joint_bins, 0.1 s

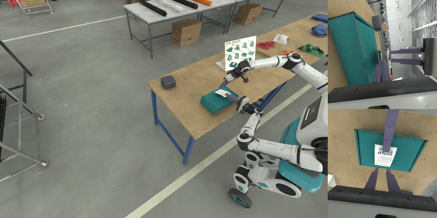R joints 102 22 -105 72 -95 76 69, 638 -156 948, 33 -11 -94, 30 95 0, 30. L joints 54 3 -93 90 -29 -73 3, 565 -132 906, 95 -28 -14, 13 -4 99, 0. Torso joints 338. Base. Camera 416 813 1721, 43 -46 -78, -74 -67 -1

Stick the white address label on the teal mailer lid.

125 128 127 128 126 125 129 60 126 128 127 126 126 129 130 0 128 128 128 128
